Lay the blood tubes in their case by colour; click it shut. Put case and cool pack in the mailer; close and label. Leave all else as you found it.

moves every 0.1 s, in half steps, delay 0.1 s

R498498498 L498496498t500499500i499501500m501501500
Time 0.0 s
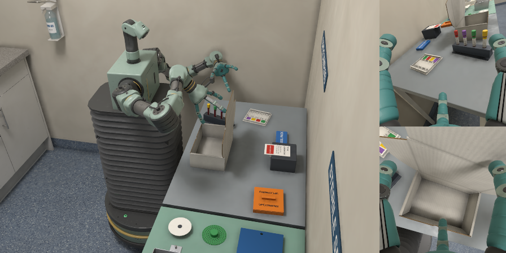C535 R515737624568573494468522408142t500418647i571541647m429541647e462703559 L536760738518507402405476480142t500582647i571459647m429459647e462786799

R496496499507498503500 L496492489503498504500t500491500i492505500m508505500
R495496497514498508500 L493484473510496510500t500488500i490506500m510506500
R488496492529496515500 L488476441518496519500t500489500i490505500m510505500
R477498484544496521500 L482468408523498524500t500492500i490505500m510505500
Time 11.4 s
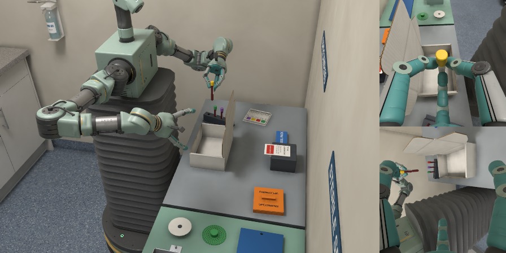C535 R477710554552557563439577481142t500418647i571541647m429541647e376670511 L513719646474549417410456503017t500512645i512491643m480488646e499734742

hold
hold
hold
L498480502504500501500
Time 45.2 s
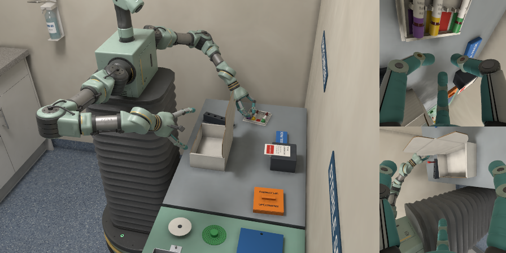C535 R477710554552557563439577481142t500418647i571541647m429541647e376670511 L562779674546577456588466532029t500523646i520489646m481489646e503709759

hold
hold
hold
hold
L498514502
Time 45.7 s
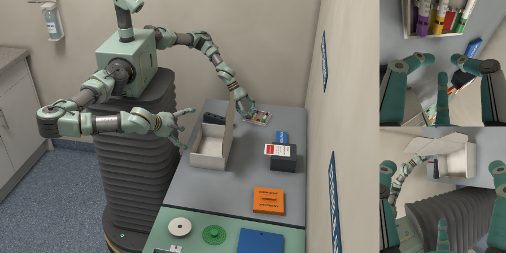C535 R477710554552557563439577481142t500418647i571541647m429541647e376670511 L561779674546577455588468535029t500523646i520489646m481489646e502710759

L499528504
L501536506
L501534508
L504522511
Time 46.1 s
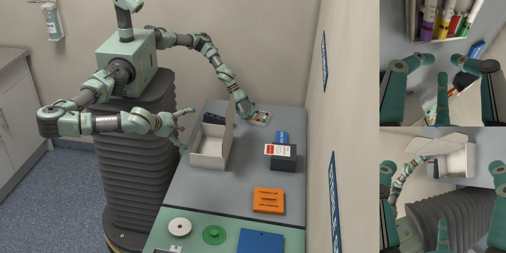C535 R477710554552557563439577481142t500418647i571541647m429541647e376670511 L561783675546577455588468535029t500523646i520489646m481489646e502711758

L505512515
L507502519
L507496519
L505482515
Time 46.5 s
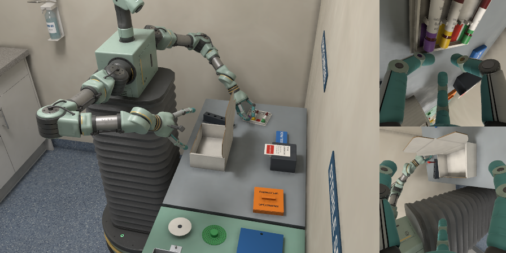C535 R477710554552557563439577481142t500418647i571541647m429541647e376670511 L562785677546577455588468535029t500523646i520489646m481489646e501713758

L502466510
L501454506
L501450506
L501464506
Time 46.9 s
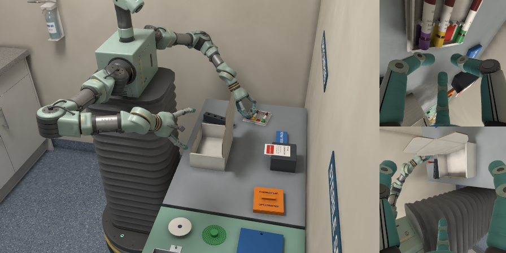C535 R477710554552557563439577481142t500418647i571541647m429541647e376670511 L563781678546577455588468535029t500523646i520489646m481489646e501710760

hold
L498490502
hold
hold
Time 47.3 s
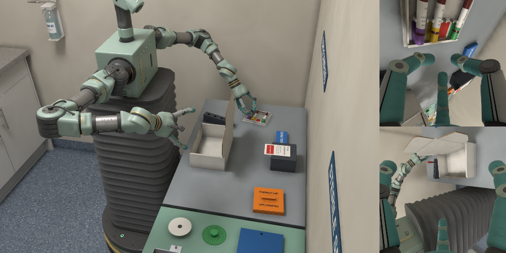C535 R477710554552557563439577481142t500418647i571541647m429541647e376670511 L563777679546577455588468535029t500523646i520489646m481489646e501708761

hold
L493480505493496507500
L483464509486492515500e495472517
L466452516474486527500
L451450523466480536500
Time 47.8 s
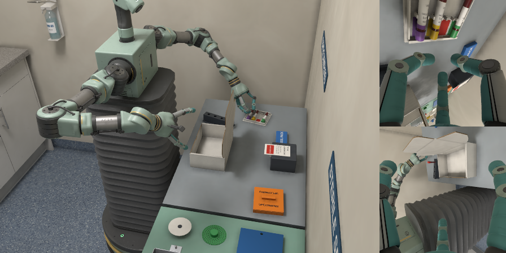C535 R477710554552557563439577481142t500418647i571541647m429541647e376670511 L562775679544577453588473538029t500523646i520489646m481489646e500707762

L440456527461474545500
L438462529458472550500
L440472527458470552500
L444478526459470554500
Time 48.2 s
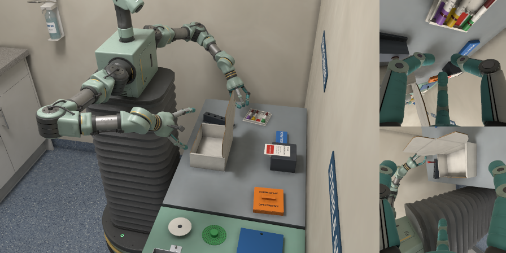C535 R477710554552557563439577481142t500418647i571541647m429541647e376670511 L553768683533575443585502552029t500523646i520489646m481489646e495701769

L449482523461470556500
L453486520463470557500
L458488515464472559500
L460490513466472559500
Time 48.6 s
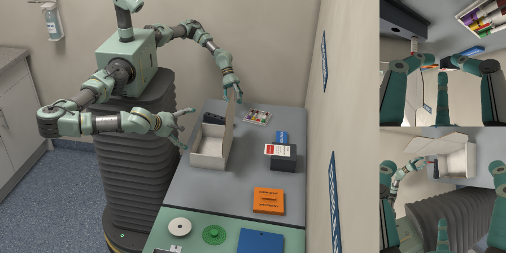C535 R477710554552557563439577481142t500418647i571541647m429541647e377670511 L545766686522570433570536561029t500523646i520489646m481489646e489699774

L465490510466472561500
L467492508468472562500
L470492503470474562500
L471496497470476562500
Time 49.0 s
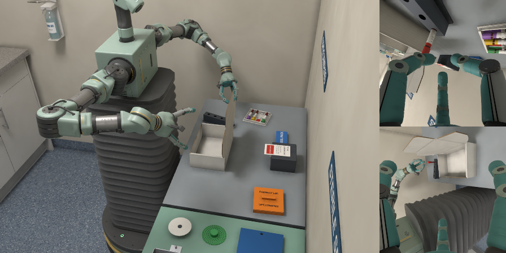C535 R477710554552557563439577481142t500418647i571541647m429541647e377670511 L540765687512563423544566561029t500523646i520489646m481489646e485699776

L472500491472476560500
L475504486473478557500
L483508483478482549500
L489510484484486535500
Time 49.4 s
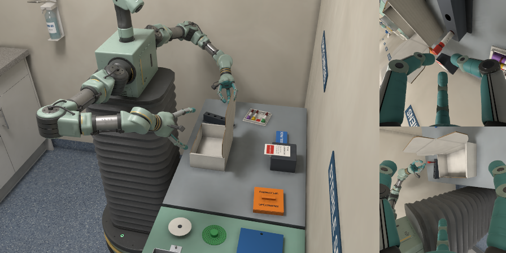C535 R477710554552557563439577481142t500418647i571541647m429541647e377670511 L536765686503553415513584553029t500523646i520489646m481489646e485702776

L494508487490492522500
hold
hold
hold
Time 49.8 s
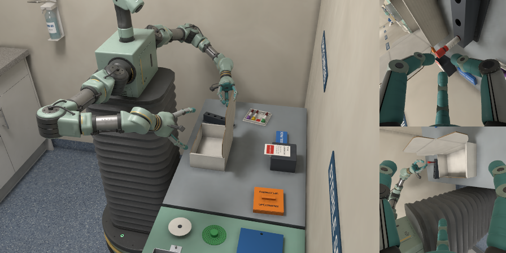C535 R477710554552557563439577481142t500418647i571541647m429541647e377670511 L535766684501549413500587549029t500523646i520489646m481489646e485705775

hold
L498510488
L498524474
L497540460
L498546454
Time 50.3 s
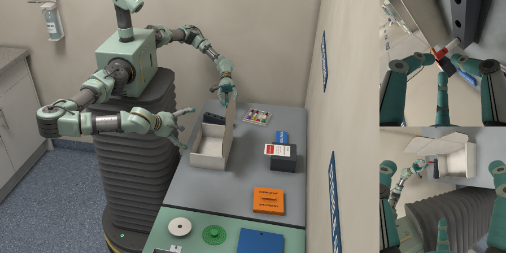C535 R477710554552557563439577481142t500418647i571541647m429541647e377670511 L535768682501548412500588548029t500523646i520489646m481489646e486706774

L499542460
L496534466
L498526474
L496520478
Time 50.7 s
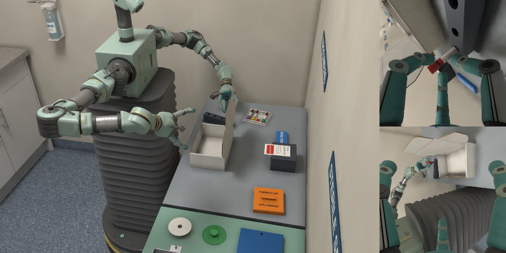C535 R477710554552557563439577481142t500418647i571541647m429541647e377670511 L535775675501548412499588548029t500523646i520489646m481489646e489712769

L498512486
L499506492
hold
hold
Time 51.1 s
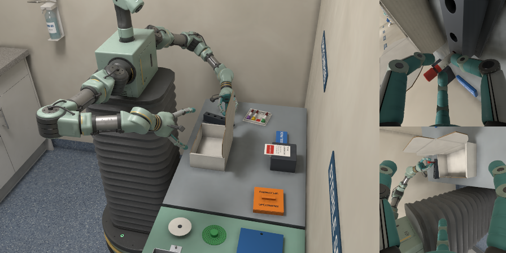C535 R477710554552557563439577481142t500418647i571541647m429541647e376670511 L535777673501548413499587548029t500523646i520489646m481489646e490714768

hold
Li496502501m504502501
Li492505496m508505496
Li492505496m508505496
Li492505496m508505496
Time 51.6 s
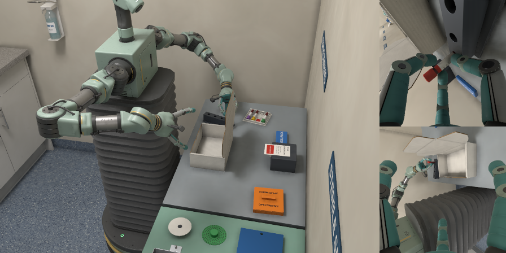C535 R477710554552557563439577481142t500418647i571541647m429541647e376670511 L535777673501548413499587548022t500523646i515492645m486492645e490714767

Li492504496m508504496
Lm508504496
hold
Li493502496m507502496
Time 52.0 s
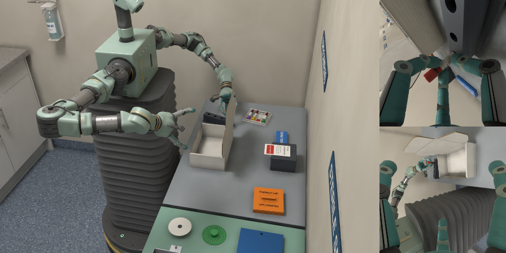C535 R477710554552557563439577481142t500418647i571541647m429541647e377670511 L535777673501548413500587548018t500523646i512494643m488494643e490714767

hold
hold
L498482502
L498462502
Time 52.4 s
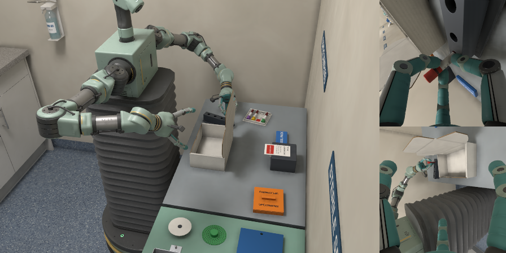C535 R477710554552557563439577481142t500418647i571541647m429541647e377670511 L535777673501549413500587549018t500523646i512494643m488494643e490714767

L498440500
L500426500
L510420500505502495500
L531422501514504489500
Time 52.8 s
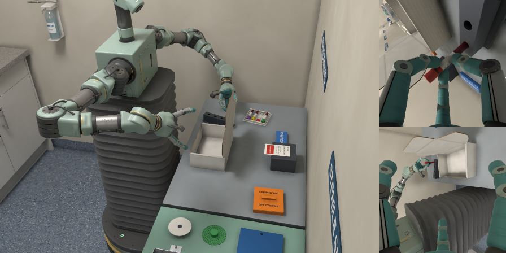C535 R477710554552557563439577481142t500418647i571541647m429541647e377670511 L535769673501549413500587549017t500524646i512495643m488495643e490710769

L571440502529508479500
L610464503544508472500e575446454
L629486506557510468500e589442438
L628500510567508466500
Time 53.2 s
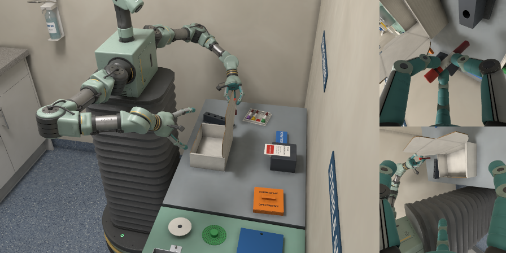C535 R477710554552557563439577481142t500418647i571541647m429541647e377670511 L545761673503561421510579561017t500524646i512495643m488495643e495702768

L608504514573508467500
L586504515576508469500
L568502517576508472500
L555502515579510476500
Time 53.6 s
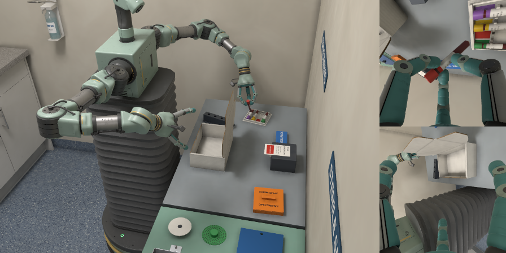C535 R478710554552558563439577481142t500418647i571541647m429541647e376670511 L562763676511585448525549584017t500524646i512495643m488495643e508693758

L547504514580510480500
L541506511580510484500
L536510508581510488500
L532516507580512492500
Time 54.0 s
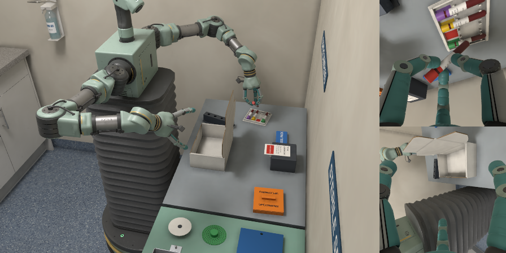C535 R477710554552557563439577481142t500418647i571541647m429541647e376670511 L570765679518597485533508594017t500524646i512495643m488495643e519684744

L529524505579512496500
L525532506573510499500
L519534505561506502500
L511534504547504504500
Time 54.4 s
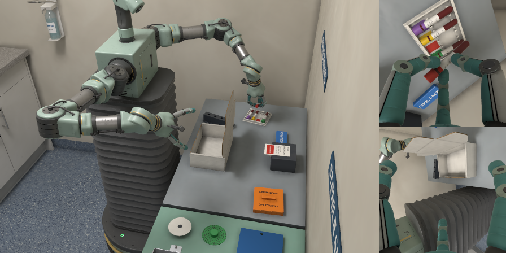C535 R477710554552557563439577481142t500418647i571541647m429541647e376670511 L575769680520595524538470588017t500524646i512495643m488495643e528680722

L505524503
L501514504514502502500
hold
hold
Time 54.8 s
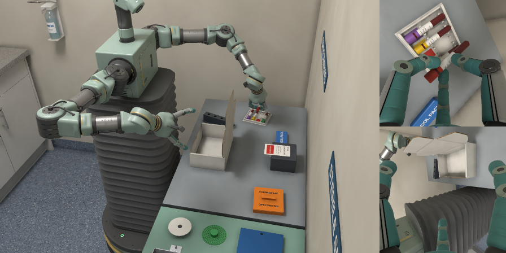C535 R477710554552557563439577481142t500418647i571541647m429541647e376670511 L576773681519590538540457581017t500524646i512495643m488495643e530682708

hold
hold
L498518502
L498536502
L499558504
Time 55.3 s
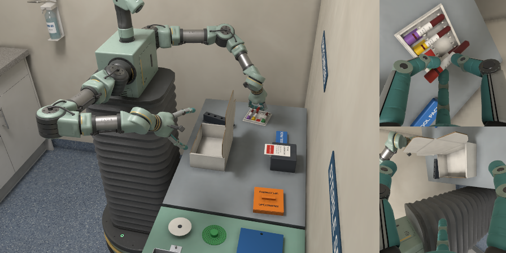C535 R477710554552557563439577481142t500418647i571541647m429541647e376670511 L576774681519590539540457581017t500524646i512495643m488495643e530684708

L499566504e498550476
L499562506
L499550504
L497538505
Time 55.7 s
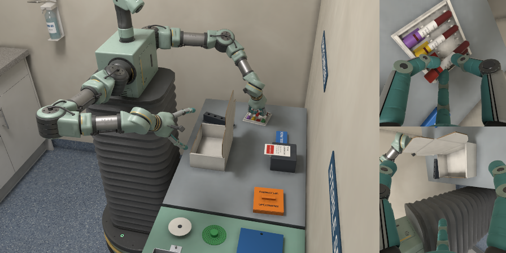C535 R477710554552557563439577481142t500418647i571541647m429541647e376670511 L576783682519590539540457581017t500524646i512495643m488495643e530689706

L499528504
L499518508
L504510511
hold
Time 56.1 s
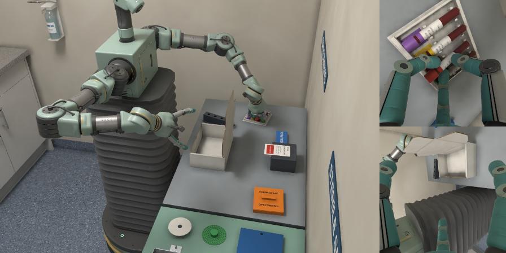C535 R477710554552557563439577481142t500418647i571541647m429541647e376670511 L576788682519590539540457581017t500524646i512495643m488495643e529693704

hold
Li495501498
hold
hold
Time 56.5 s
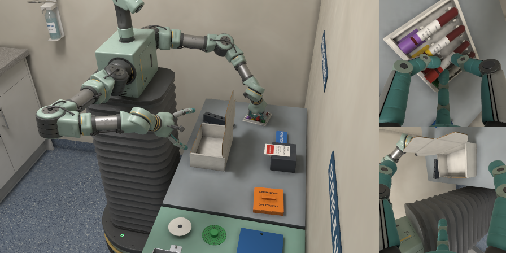C535 R477710554552557563439577481142t500418647i571541647m429541647e376670511 L577789683519590539540457581017t500524646i512495642m488495642e529694705

L499498504i497500499m504500499
L499494506i499500500m501500500
L499486506t500501500i500499500m499500500
L499476506
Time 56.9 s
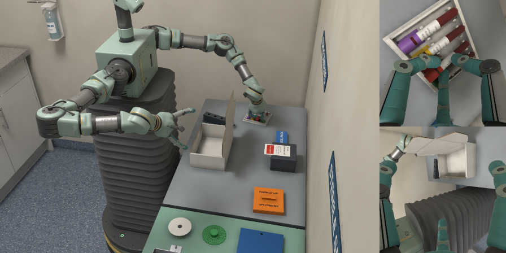C535 R477710554552557563439577481142t500418647i571541647m429541647e376670511 L577789683519590539540457581018t500524646i513495643m488495643e529694705

L496462503t500499500i499500499m501500499
L496452499
L495448497
L495452497
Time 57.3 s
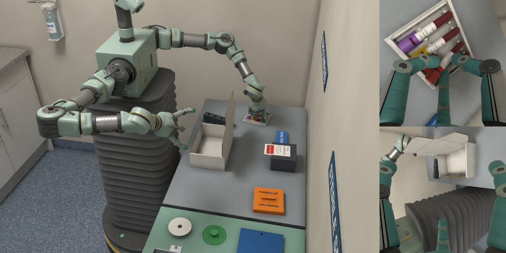C535 R477710554552557563439577481142t500418647i571541647m429541647e376670511 L577784683519590539540457581018t500523646i513495643m487495643e529690706

L496464499
hold
Lm502500500
hold
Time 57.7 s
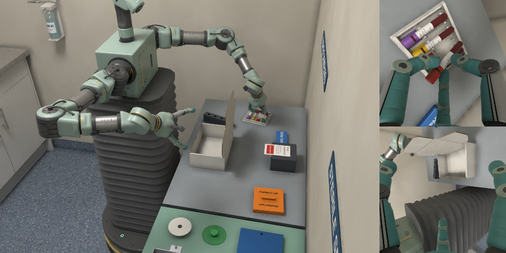C535 R477710554552557563439577481142t500418647i571541647m429541647e376670511 L576779682520590539540457581018t500523646i513495643m487495643e530686707

Li498501499
hold
L498500502m503500499
L498510502
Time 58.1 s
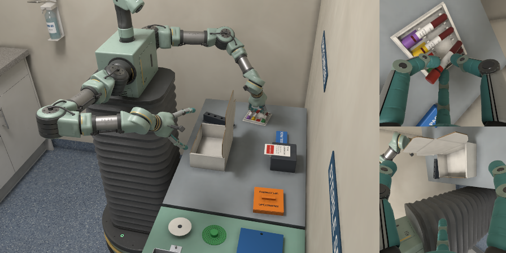C535 R477710554552557563439577481142t500418647i571541647m429541647e376670511 L576778682519590539540457581018t500523646i513495642m487495643e530686707

L498522500
L498530500i497500499m503501498
L498532500
L498530502
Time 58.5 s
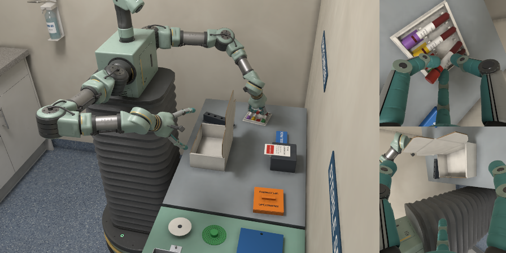C535 R477710554552557563439577481142t500418647i571541647m429541647e376670511 L576781682519590539540457581018t500523646i513495642m487495643e530688707

L498528502
L498524502
L499520504
L499518506i496501499
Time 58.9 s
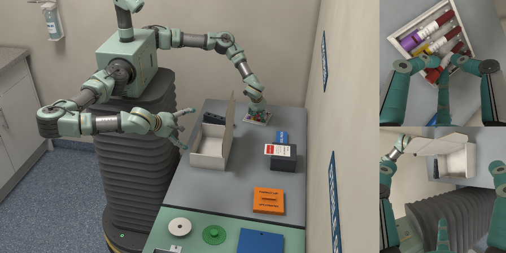C535 R477710554552557563439577481142t500418647i571541647m429541647e376670511 L576786682519590539540457581017t500523646i513495642m488495642e529692705

L501514506m502500499
L501510506
hold
hold
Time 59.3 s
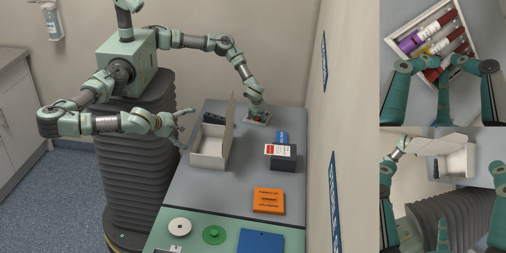C535 R477710554552557563439577481142t500418647i571541647m429541647e376670511 L576789683519590539540457581017t500523646i513495643m487495643e529694705

Li497500499
Lm503500499
hold
Lt500502500i499498499m502499499
L499498504t500503500m501499499
L499494504m501498499
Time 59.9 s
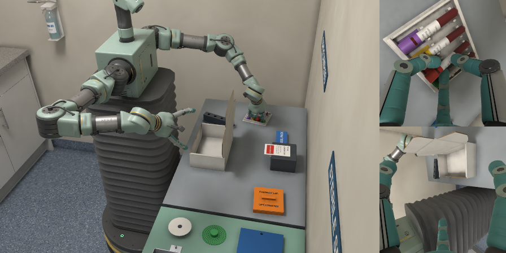C535 R477710554552557563439577481142t500418647i571541647m429541647e376670511 L577789683519590539540457581018t500524646i513495642m487495642e529694705

L499486506i499498499
L499476504i500498500
L498462502t500499500
L496452499m501500500
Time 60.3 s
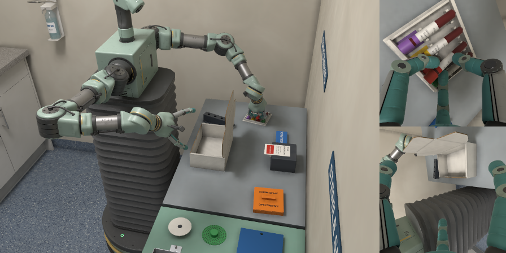C535 R477710554552557563439577481142t500418647i571541647m429541647e376670511 L577787683519590539540457581021t500526646i513493642m487493642e529693706

L495448497
L493452497
L496464499i500501500m500501500
hold
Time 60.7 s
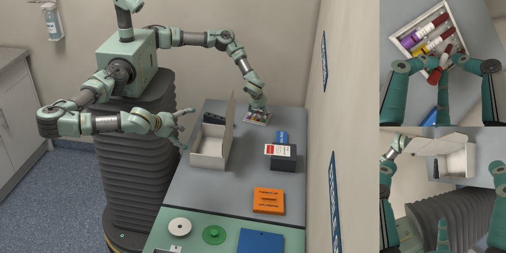C535 R477710554552557563439577481142t500418647i571541647m429541647e376670511 L576780682520590539540457581021t500525646i514493642m486493642e530688707

hold
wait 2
Li496501500m504501500
Li493502497m507502497
Li492502496m508503496
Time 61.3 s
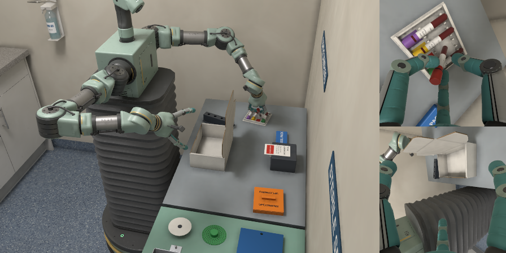C535 R477710554552557563439577481142t500418647i571541647m429541647e376670511 L576778682519590539540457581020t500525646i514494642m486494643e530686707

Li491502496m509502496
hold
Li492501497m508500497
hold
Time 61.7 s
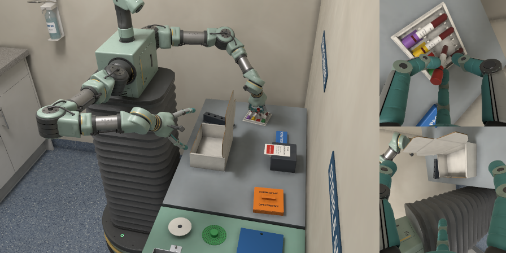C535 R477710554552557563439577481142t500418647i571541647m429541647e376670511 L576778682519590539540457581018t500525646i512495642m488495642e530686707

hold
L498498502
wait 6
L504492513
L510488525
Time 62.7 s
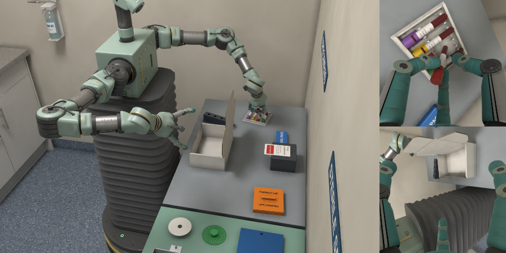C535 R477710554552557563439577481142t500418647i571541647m429541647e376670511 L576778682519590539540457581018t500525646i512495642m488495642e530686707

L516488536
L515494538
L509504527
L502514512
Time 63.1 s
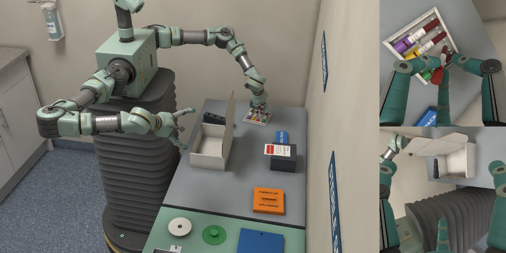C535 R477710554552557563439577481142t500418647i571541647m429541647e376670511 L578777687519590539540457581018t500525646i512495642m488495642e529685710

L495520497
L492524487
L489524484
L489526484
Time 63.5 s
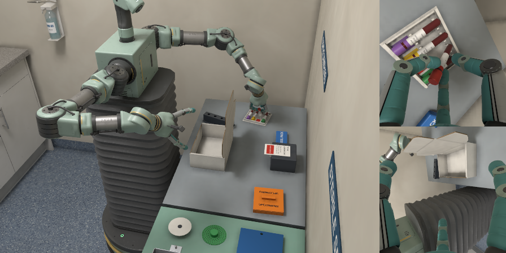C535 R477710554552557563439577481142t500418647i571541647m429541647e376670511 L578780686519590539540457581018t500525646i512495642m488495642e529687710

L489528486
L492528487
L492526491
L495524493
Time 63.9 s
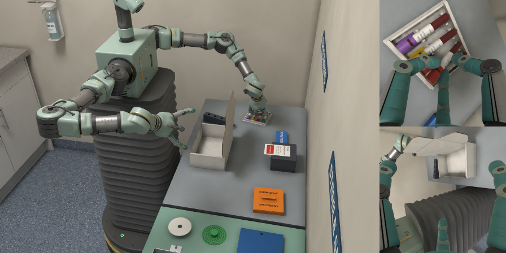C535 R477710554552557563439577481142t500418647i571541647m429541647e376670511 L577785684519590539540457581018t500525646i512495642m488495642e529691707

L495520497
L498518498
hold
hold
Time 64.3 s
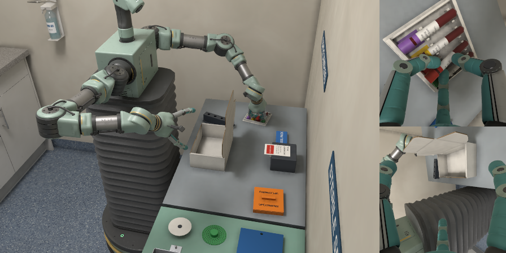C535 R477710554552557563439577481142t500418647i571541647m429541647e376670511 L577788683519590539540457581018t500525646i512495642m488495642e529694705

hold
hold
Lt500494500i503498499m497498499
hold
Lt500494500
